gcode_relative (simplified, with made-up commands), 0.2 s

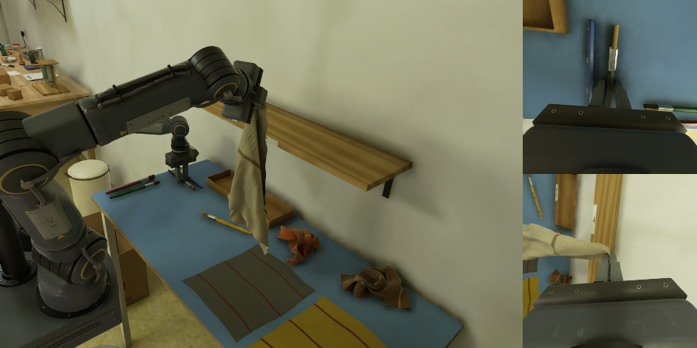R 469 -303 516, 80 38 -47, 42 20 88, 2. L 600 277 14, 0 -1 -100, -100 -1 0, 19. Base. Camera -74 -911 784, 60 64 -48, 75 -66 6

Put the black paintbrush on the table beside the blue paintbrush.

T1 G91 G1 X0.0 Y0.0 Z0.0 A0.0 B0.0 C0.0 S0.0
T2 G91 G1 X0.0 Y0.3 Z10.1 A0.0 B0.0 C0.0 S25.5
